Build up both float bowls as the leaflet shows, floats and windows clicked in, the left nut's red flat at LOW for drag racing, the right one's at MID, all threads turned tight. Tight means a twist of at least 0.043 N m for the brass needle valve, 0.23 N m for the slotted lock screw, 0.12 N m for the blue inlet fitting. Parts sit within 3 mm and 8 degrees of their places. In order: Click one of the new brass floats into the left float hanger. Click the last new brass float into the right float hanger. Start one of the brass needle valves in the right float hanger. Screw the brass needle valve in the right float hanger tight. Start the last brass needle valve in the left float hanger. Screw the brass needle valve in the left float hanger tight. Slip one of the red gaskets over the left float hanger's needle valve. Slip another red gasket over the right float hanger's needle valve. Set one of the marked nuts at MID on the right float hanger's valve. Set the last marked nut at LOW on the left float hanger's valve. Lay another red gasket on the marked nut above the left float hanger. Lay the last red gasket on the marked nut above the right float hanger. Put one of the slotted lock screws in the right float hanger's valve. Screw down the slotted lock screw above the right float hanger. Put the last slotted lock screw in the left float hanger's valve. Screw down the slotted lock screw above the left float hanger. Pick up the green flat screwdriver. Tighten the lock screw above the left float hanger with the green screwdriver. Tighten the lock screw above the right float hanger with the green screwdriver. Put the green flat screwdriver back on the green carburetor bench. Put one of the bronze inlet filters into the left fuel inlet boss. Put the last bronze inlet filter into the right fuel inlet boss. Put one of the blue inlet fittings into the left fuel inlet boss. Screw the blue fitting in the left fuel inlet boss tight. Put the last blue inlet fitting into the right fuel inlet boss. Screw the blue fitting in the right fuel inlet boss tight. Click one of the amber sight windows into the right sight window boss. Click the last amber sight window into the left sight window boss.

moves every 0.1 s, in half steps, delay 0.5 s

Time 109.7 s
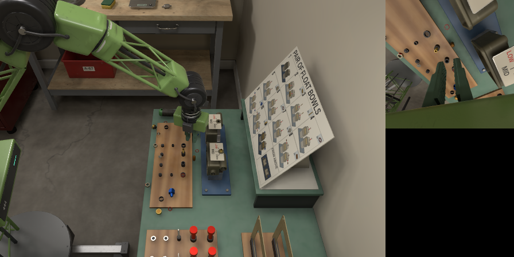C548 R499720429501600500596499473016e408587412

R500506500
hold
hold
R500506500500484500500
R498514500500470500500
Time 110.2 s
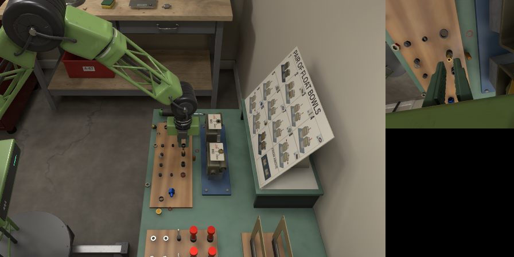C548 R493733432500600500600500500016e411590416

R498520500500468500500
R500522500500470500500
R500524500500482500500
R500524500
R500514500
hold
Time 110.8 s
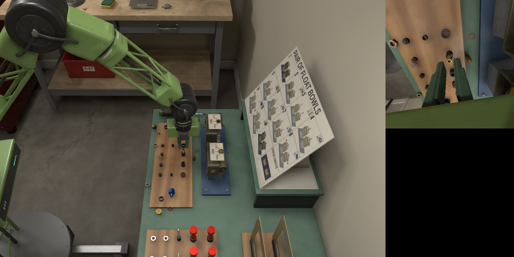C548 R493735432500600500599500512016e412591416

hold
R500500500500498500484
hold
hold
hold
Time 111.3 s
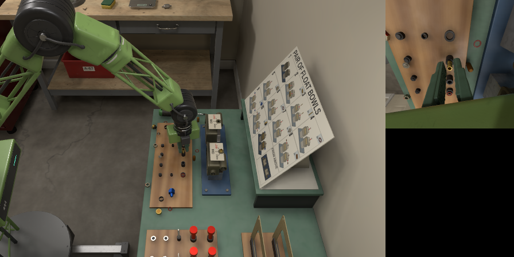C548 R493741432500600500597500525016e415593416

hold
hold
hold
hold
R500474500500498500500
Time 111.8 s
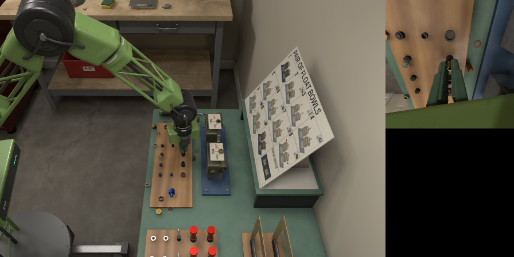C548 R493741432500600500596500526008e415593416

R502448502500488500500
R506444506500464498500
R512460507500440500500
R512470507500430502500
R513472509500428500500
R513474509500428500500
R513476509500428500500
R514476507500428500500
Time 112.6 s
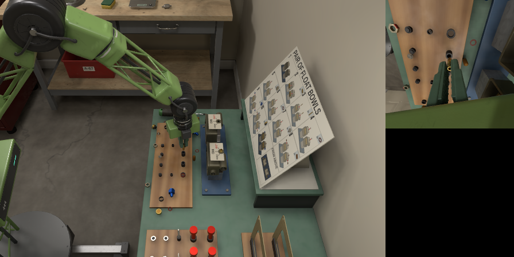C548 R494732433501600500592500539008e411589416

R513476509500428500500
R513476509500428500500
R513476509500428500500
R513476509500428500500
R515476509500428500500
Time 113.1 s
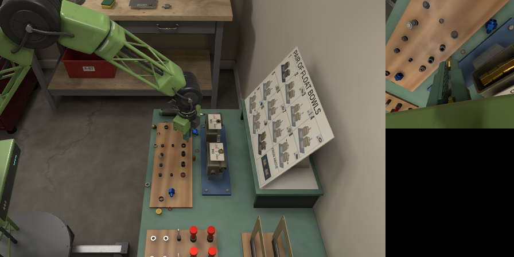C548 R497724435500600500546500589008e409588416

R515476509500428500500
R515476509500428500500
R515478509500428500500
R517480509500428500500
R519482509500428500500
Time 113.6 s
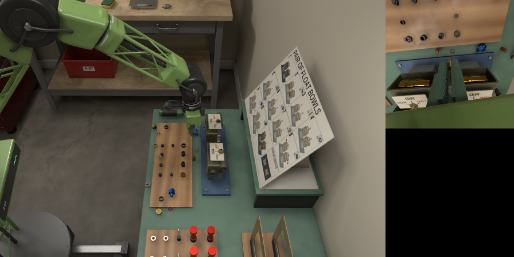C548 R501717437500600500477500597008e408587417

R519484509500426500500
R521486511500426500500
R523488511500428498500
R525488510500428498500
R525488510500428500500
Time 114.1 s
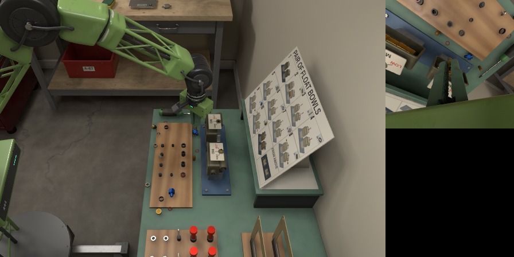C548 R505711440500600500420500560008e408588418

R527490510500428500500
R527492508500428500500
R527492508500428500500
R527492510500428500500
R527490510500428500500
